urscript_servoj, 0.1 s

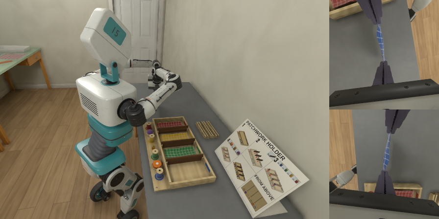R joints 106 0 -105 70 111 -82 19, 486 42 124, 0 0 -100, 73 -68 0, 2. L joints 100 20 -100 60 102 -89 -94, 588 153 124, 0 -1 -100, -73 68 0, 2. Torso joints 321. Base. Camera -384 -773 803, 65 54 -53, 67 -74 7
servoj([1.8562, 0.0083, -1.8293, 1.2274, 1.9312, -1.4331, 0.3351]) # right
rq_move(251) # right
servoj([1.7463, 0.3500, -1.7403, 1.0498, 1.7744, -1.5588, -1.6353]) # left
rq_move(251) # left
set_torso([0.321])
set_base([0.000, 0.000, 0.0000])

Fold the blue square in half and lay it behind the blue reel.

servoj([1.8812, 0.0075, -1.8044, 1.2118, 1.9467, -1.4719, 0.3278]) # right
rq_move(253) # right
servoj([1.7786, 0.3420, -1.7368, 1.0325, 1.7938, -1.5913, -1.6438]) # left
set_base([0.000, 0.000, -0.0003])
